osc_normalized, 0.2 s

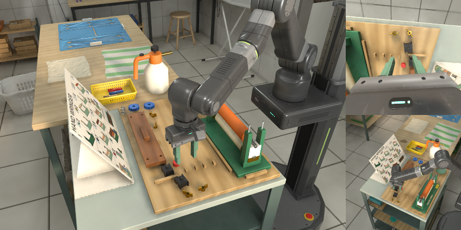R 647 284 121, 0 1 -100, 98 19 0, 47. Base. Camera 873 911 741, -24 -79 -57, -95 30 -2

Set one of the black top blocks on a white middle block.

[0.086, 0.049, -0.190, -0.009, -0.009, 0.028, 0.15, 0.000, 0.000, 0.000]
